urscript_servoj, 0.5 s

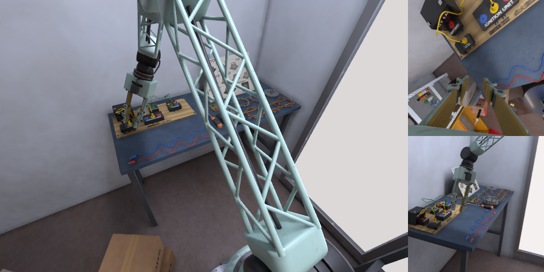R joints -1 45 89 35 53 19, 880 174 166, -4 46 -89, -66 -68 -33, 45. Torso joints 149. Base. Camera 54 172 744, 65 -33 -68, -45 -89 0
servoj([-0.0221, 0.7911, 1.5521, 0.6129, 0.9258, 0.3243])
rq_move(189)
set_torso([0.149])
set_base([0.000, 0.000, 0.0000])

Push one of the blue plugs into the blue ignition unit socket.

servoj([0.0703, 0.8539, 1.6189, 0.8527, 1.0850, 0.3428])
set_base([0.000, 0.000, 0.0002])
